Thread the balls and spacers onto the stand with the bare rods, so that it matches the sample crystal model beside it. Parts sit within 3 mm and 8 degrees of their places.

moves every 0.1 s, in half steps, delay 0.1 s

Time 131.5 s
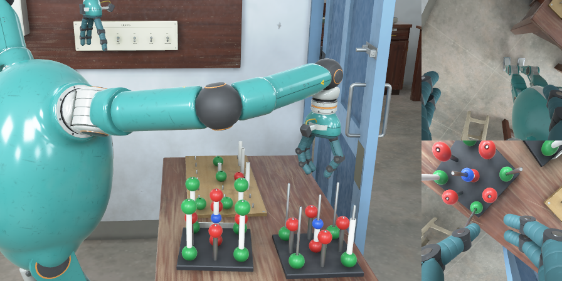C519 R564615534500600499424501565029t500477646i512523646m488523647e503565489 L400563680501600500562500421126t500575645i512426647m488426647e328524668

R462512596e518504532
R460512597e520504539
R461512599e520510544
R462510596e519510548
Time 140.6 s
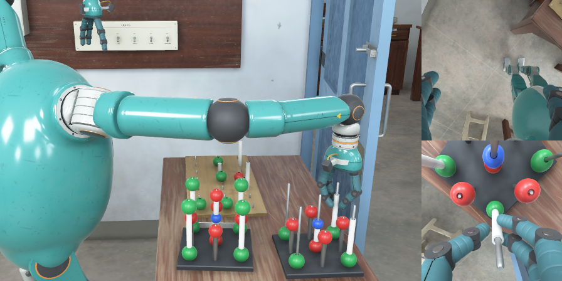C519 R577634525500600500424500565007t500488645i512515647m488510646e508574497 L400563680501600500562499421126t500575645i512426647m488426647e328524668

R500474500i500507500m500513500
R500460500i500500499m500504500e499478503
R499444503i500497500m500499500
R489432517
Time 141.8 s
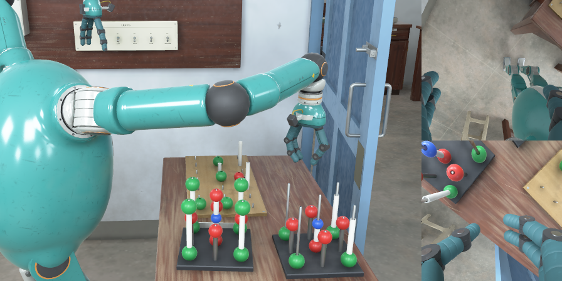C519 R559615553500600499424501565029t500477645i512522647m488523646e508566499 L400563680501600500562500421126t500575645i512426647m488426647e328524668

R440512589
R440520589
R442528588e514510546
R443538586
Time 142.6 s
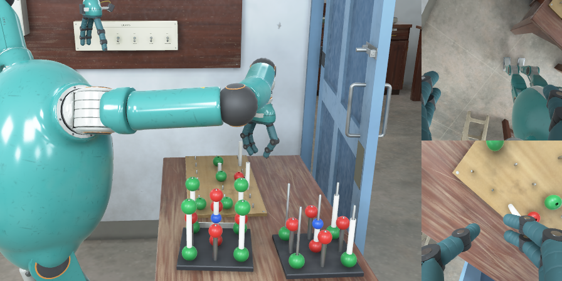C519 R533627590500600499424501565029t500477645i512522647m488523646e514573518 L399563680501600500562500421126t500575645i512426647m488426647e328524668

R478524529
R490512514
hold
hold
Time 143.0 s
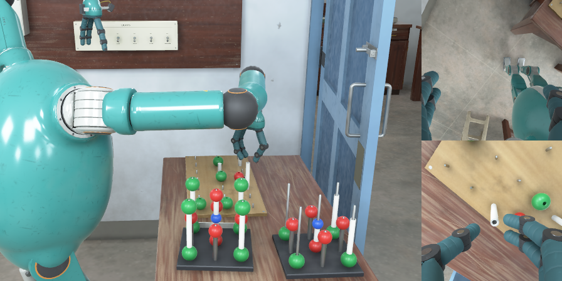C519 R528633598500600500424500565029t500477645i512522647m488523646e515576524 L399563680501600500562500421126t500575645i512426647m488426647e328524668

hold
R499518498t500505500i500495500m500496500
R499534498
R499538498t500505500i500495500m500496500
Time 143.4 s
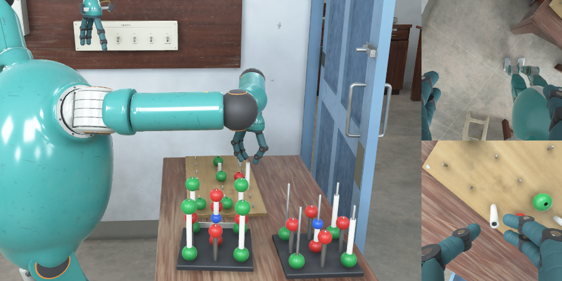C519 R528635597500600500424500565025t500479645i512521647m488521646e515577524 L399563680501600500562499421126t500575645i512426647m488426647e328524668

R499532498t500505500i500495500m500496500
R498524501t500505500i500495500m500496500
R498518501t500505500i500495500m500496500
R500512500t500505500i500495500m500496500
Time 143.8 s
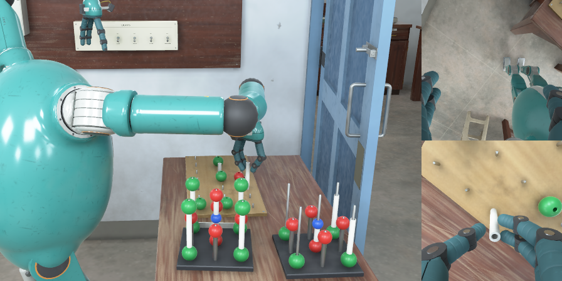C519 R527642597500600500424500565014t500485645i512515647m488517646e515580524 L399563680501600500562499421126t500575645i512426647m488426647e328524668

Rt500505500i500495500m500496500
Rt500505500i500495500m500496500
Rt500505500i500495500m500496500
Rt500505500i500495500m500496500
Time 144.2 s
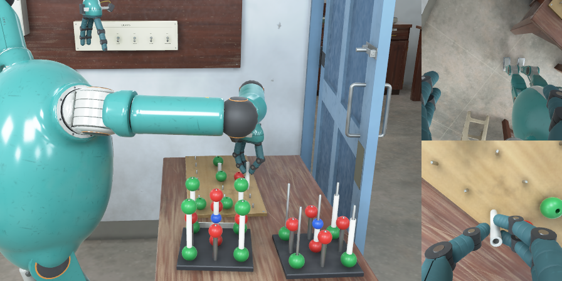C519 R528643597500600500424500565004t500490646i512510647m488513646e515581524 L400563680501600500562499421126t500575645i512426647m488426647e328524668

Rt500502499i500499499m500499499
Rt500504497i500497498m500496498
R500496500t500506496i500496497m500495497
R499476498i500496498m500495498e499480498
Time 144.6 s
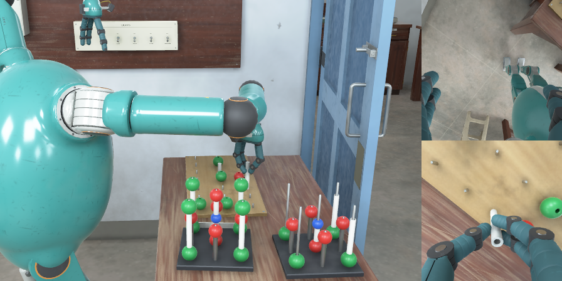C519 R528643597500600500424500565001t500492645i512507646m488512646e515581524 L400563680501600500562499421126t500575645i512426647m488426647e328524668

R501450496t500505498i500497499m500494498
R503424484
R506410470
R512412449i500499500
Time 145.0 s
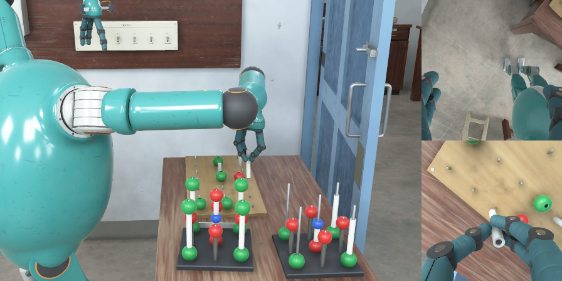C519 R528630595500600500424500565000t500492645i512506646m488512646e514575522 L399563680501600500562499421126t500575645i512426647m488426647e328524668

R516426431
R517440416
R518450407
R519456404
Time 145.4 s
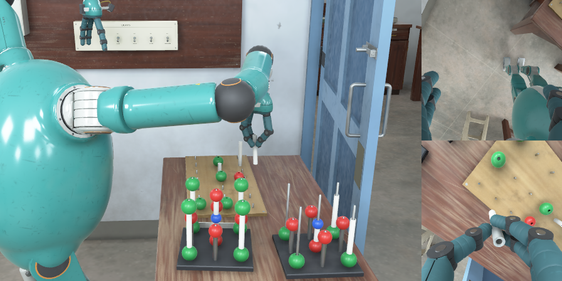C519 R531614579500600500424500565000t500493645i512506646m488512646e512567510 L400563680501600500562499421126t500575645i512426647m488426647e328524668

R521456403i500498499m500496499
R521460403t500503499i500499499m500497499
R520464402
R520468402i500499500
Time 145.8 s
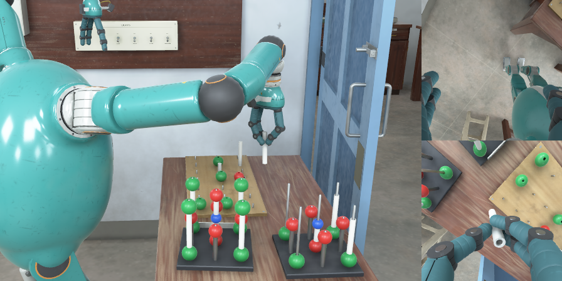C519 R536605557500600500424500565000t500493645i512506645m488512646e505562493 L399563680501600500562499421126t500575645i512426647m488426647e328524668

R522474399
R521480397
R520486395
R523492396
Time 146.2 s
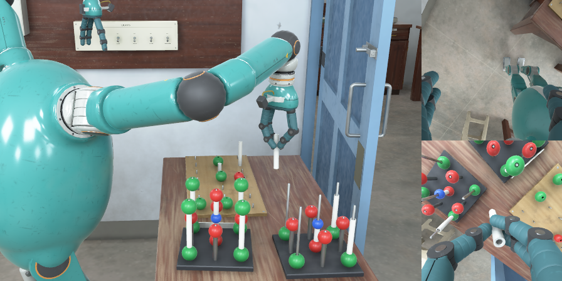C519 R540600535500600500424500565000t500492645i512506646m488513646e495557480 L400563680501600500562499421126t500575645i512426647m488426647e328524668

R523496396
R520500395
R520500395
R520498402
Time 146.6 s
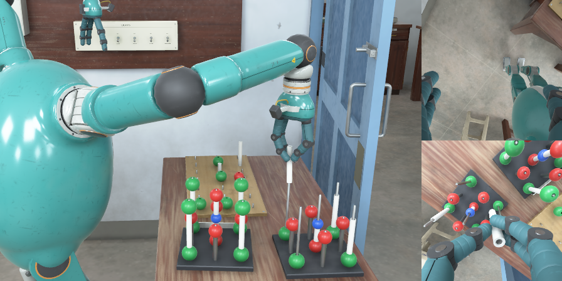C519 R545599512500600500424500565000t500492645i512506646m488513646e485553472 L400563680501600500562499421126t500575645i512426647m488426647e328524668

R518498413
R513500434t500504498m500495498
R509500459
R504500482
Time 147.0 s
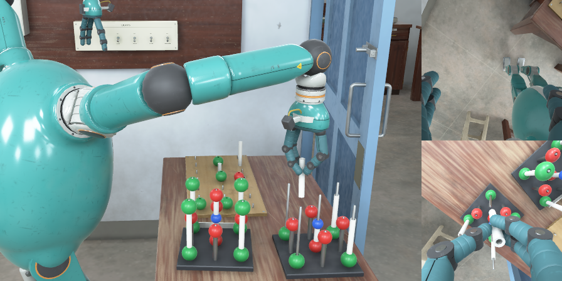C519 R549599495499600500424499565000t500493645i512506646m488512646e480551469 L400563680501600500562499421126t500575645i512426647m488426647e328524668

hold
R500500500
hold
R500502500
R494514502
R491526505e493506492
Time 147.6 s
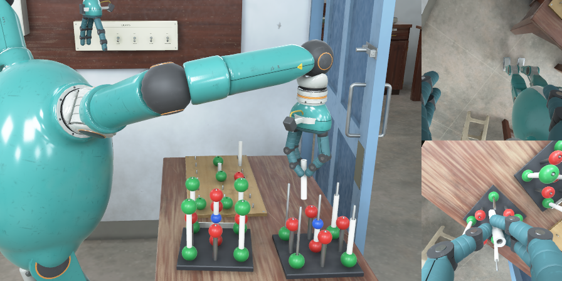C519 R549599493500600500424500565000t500493645i512506646m488512646e480551468 L399563680501600500562499421126t500575645i512426647m488426647e328524668

R493530505e495506493
R499528503
R502528493
R505530490
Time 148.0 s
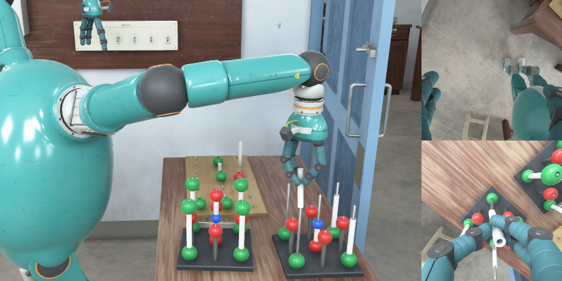C519 R548605494500600500424500565000t500493645i512506646m488512646e479551467 L399563680501600500562499421126t500575645i512426647m488426647e327524668

R506544494
R503560497
R499570498t500503499m500497499
R499574498499500498500
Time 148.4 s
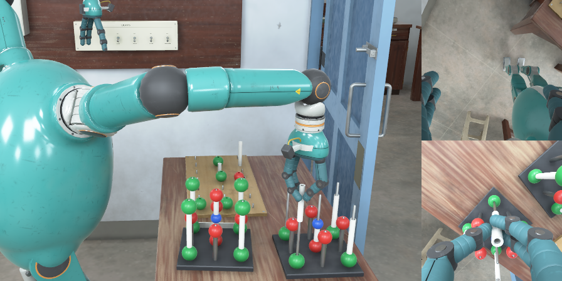C519 R549615493500600500424500565000t500493645i512506646m488512646e479552467 L399563680501600500562499421126t500575645i512426647m488426647e328524668

R499572496t500504499i500498499m500495499
R499562496t500505498
R499544498m500494498
R499528496i500498499
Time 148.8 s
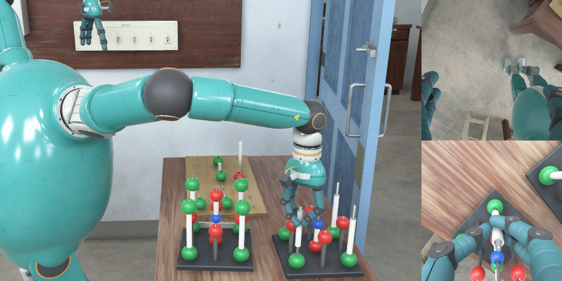C519 R549630493500600500424500565000t500493645i512505646m488513647e481553468 L400563680501600500562499421126t500575645i512426647m488426647e328524668

R499514496
hold
hold
hold
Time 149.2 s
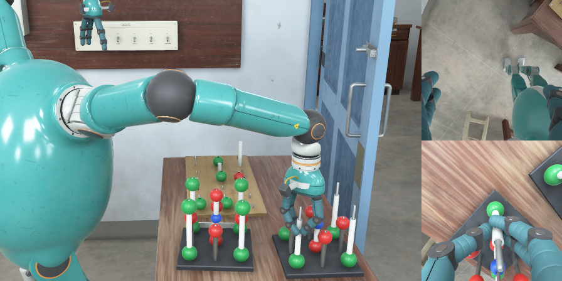C519 R549634493500600500424500565000t500493645i512505645m488513646e482554468 L400563680501600500562499421126t500575645i512426647m488426647e328524668

R499502496t500502499i500499500m500497499
Rt500499500i500500501m500499500
R499502496t500498500i500502500m500501500
Rt500497500i500503500m500503500
R499496498t500496500i500505500m500504500
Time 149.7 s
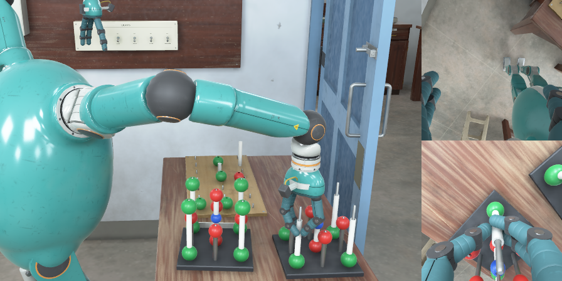C519 R549635493500600500424500565001t500492645i512505646m488514647e482554468 L400563680501600500562499421126t500575645i512426647m488426647e328524668

R499490498t500491500i500510500m500508499
R501482497t500487500i500514500m500513499
R500472500i500512501
R501456504m500504500
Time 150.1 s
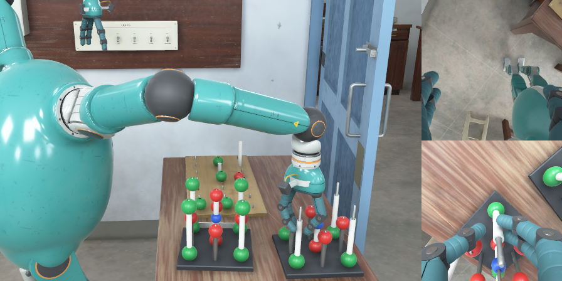C519 R549632492500600500424500565021t500481645i512516646m488524646e481554468 L400563680501600500562500421126t500575645i512426647m488426647e328524668

R501442508t500497501i500504501m500497501
R497426527
R492418549501502502500
R488436579i500501500m500498500
